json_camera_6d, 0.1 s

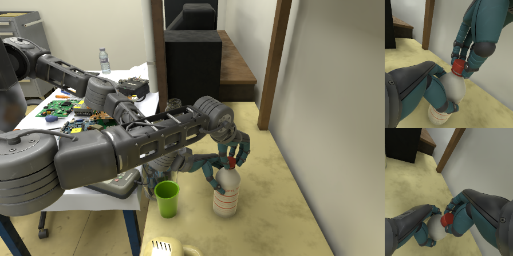R 108 95 720, 0 85 53, 71 -37 60, 23, tips 7 26 123, 24 63 126, 4 65 126, -12 57 122. L 107 166 761, 66 75 0, -52 46 -72, 65, tips 14 -8 124, 21 -87 126, 4 -89 125, -12 -86 122. Camera 670, 0 -85 -53
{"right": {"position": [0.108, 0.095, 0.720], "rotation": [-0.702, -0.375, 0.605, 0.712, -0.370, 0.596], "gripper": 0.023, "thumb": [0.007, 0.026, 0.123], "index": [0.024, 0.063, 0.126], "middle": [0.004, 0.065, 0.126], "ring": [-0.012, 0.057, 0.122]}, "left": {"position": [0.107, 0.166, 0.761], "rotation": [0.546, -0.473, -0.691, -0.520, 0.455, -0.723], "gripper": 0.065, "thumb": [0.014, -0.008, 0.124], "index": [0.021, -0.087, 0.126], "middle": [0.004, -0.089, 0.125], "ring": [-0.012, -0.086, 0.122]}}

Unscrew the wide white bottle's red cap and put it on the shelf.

{"right": {"position": [0.109, 0.094, 0.718], "rotation": [-0.911, -0.223, 0.348, 0.413, -0.477, 0.776], "gripper": 0.009, "thumb": [0.020, 0.065, 0.107], "index": [0.019, 0.038, 0.114], "middle": [0.005, 0.047, 0.117], "ring": [-0.012, 0.058, 0.122]}, "left": {"position": [0.107, 0.167, 0.764], "rotation": [0.546, -0.474, -0.691, -0.519, 0.456, -0.723], "gripper": 0.050, "thumb": [0.015, -0.053, 0.112], "index": [0.020, -0.061, 0.122], "middle": [0.005, -0.073, 0.123], "ring": [-0.012, -0.079, 0.122]}}
